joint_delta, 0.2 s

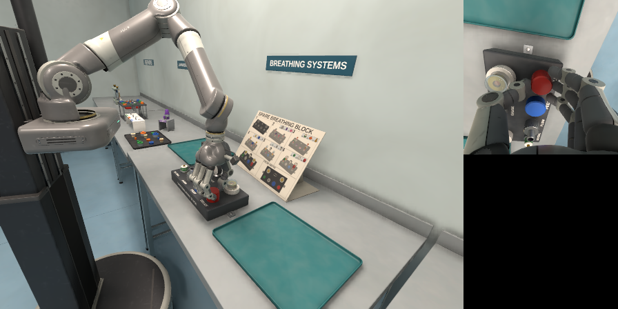R joints -26 54 -56 120 50 55 67, 480 -167 91, -3 -1 -100, -90 -44 3, 38, tips 0 -30 175, 30 22 176, 0 31 178, -30 23 176. Torso joints 848. Base. Camera 355 -786 487, 26 88 -39, 96 -27 4

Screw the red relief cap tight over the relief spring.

R479539462497524555683485t500513496i500499500m500489498r500499500 B500500500
